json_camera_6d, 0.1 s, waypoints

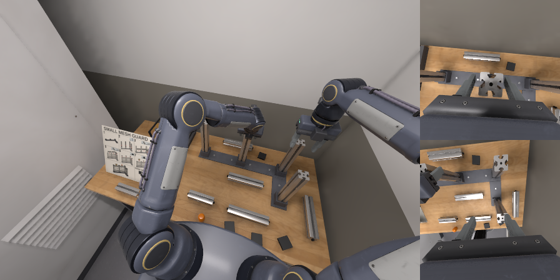R 348 22 562, 0 66 75, 95 23 -20, 65. L 200 -26 788, 14 24 96, 95 23 -20, 65. Base. Camera 839, 0 -66 -75
{"right": {"position": [0.348, 0.022, 0.562], "rotation": [0.305, -0.717, 0.627, 0.952, 0.229, -0.200], "gripper": 0.065}, "left": {"position": [0.200, -0.026, 0.788], "rotation": [0.266, -0.943, 0.201, 0.953, 0.227, -0.198], "gripper": 0.065}, "base": [0.000, 0.000, 0.000]}

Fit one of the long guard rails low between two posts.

{"right": {"position": [0.347, 0.022, 0.562], "rotation": [0.304, -0.717, 0.627, 0.953, 0.228, -0.202], "gripper": 0.065}, "left": {"position": [0.190, -0.064, 0.745], "rotation": [0.277, -0.939, 0.203, 0.950, 0.235, -0.207], "gripper": 0.065}, "base": [0.000, 0.000, 0.000]}
